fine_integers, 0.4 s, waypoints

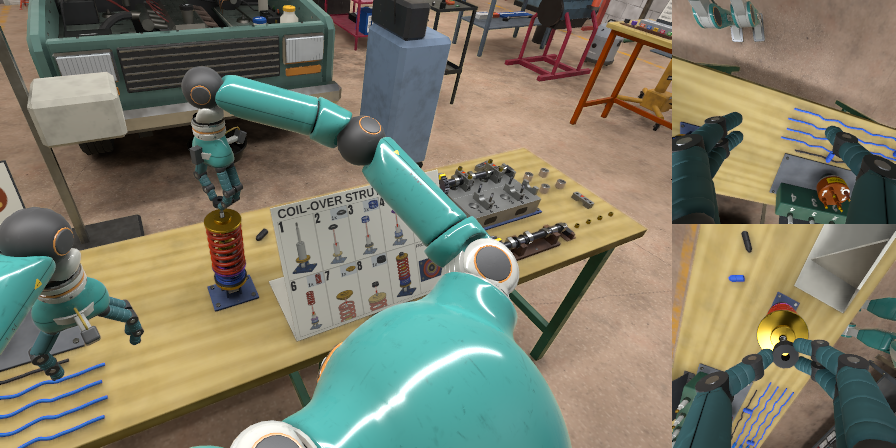R 573 -38 305, -3 2 -100, -99 -17 2, 20, tips 0 -19 145, 12 18 146, -12 19 146. L 419 292 263, 2 0 -100, 9 100 0, 92, tips 0 55 146, 12 -53 147, -12 -54 147. Base. Camera -79 326 850, 51 -57 -64, -71 -70 6
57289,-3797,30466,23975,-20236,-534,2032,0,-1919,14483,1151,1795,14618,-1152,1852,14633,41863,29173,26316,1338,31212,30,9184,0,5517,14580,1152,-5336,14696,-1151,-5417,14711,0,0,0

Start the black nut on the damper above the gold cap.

57429,-3941,29266,23969,-20240,-552,533,0,-748,14072,1152,926,14361,-1151,782,14257,41927,29095,26404,1345,31314,-116,9238,0,5541,14577,1151,-5459,14687,-1152,-5451,14708,-15,-17,-1
